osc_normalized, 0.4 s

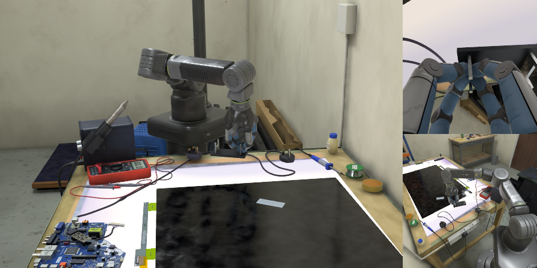R 475 -238 84, -15 22 -96, -91 35 22, 3, tips 0 -10 143, 9 1 143, 1 9 143, -8 -2 143. Camera 1369 -1386 617, -64 70 -32, 74 67 -3

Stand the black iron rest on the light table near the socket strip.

[-0.069, -0.074, -0.254, 0.008, 0.007, 0.098, 1.00, 0.000, 0.000, 0.000, 0.000, 0.000, 0.000, 0.000, 0.000, 0.000, 0.000, 0.000, 0.000]
